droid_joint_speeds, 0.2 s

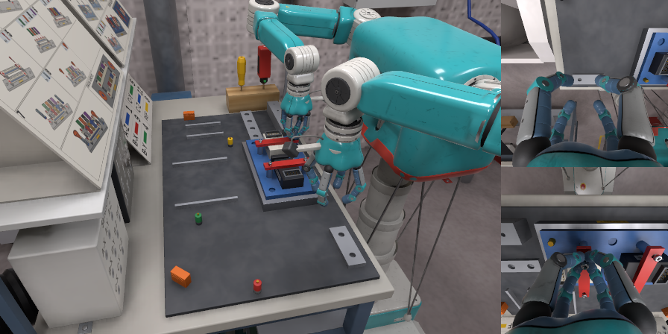R joints 92 37 -79 121 -88 82 -122, 322 -55 101, 2 2 -100, 71 71 3, 3, tips 0 -8 123, 8 0 124, 0 9 124, -8 0 124. L joints 98 85 -82 123 -70 86 11, 370 309 200, 0 0 -100, 71 -71 0, 45, tips 0 29 123, 29 0 123, 0 -29 123, -29 0 123. Torso joints 459. Base. Camera 625 780 636, -17 -79 -60, -98 21 1

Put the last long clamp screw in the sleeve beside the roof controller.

[0.01, 0.00, 0.01, 0.01, 0.02, 0.01, 0.01, 0.91, 0.000, -0.024, -0.001, 0.027, 0.000, -0.002, 0.000, 0.025, -0.002, -0.029, 0.000, -0.003, 0.00, 0.00, 0.00, 0.00, 0.00, 0.00, 0.00, 0.65, 0.000, 0.000, 0.000, 0.000, 0.000, 0.000, 0.000, 0.000, 0.000, 0.000, 0.000, 0.000, 0.000, 0.000, 0.000, 0.00]
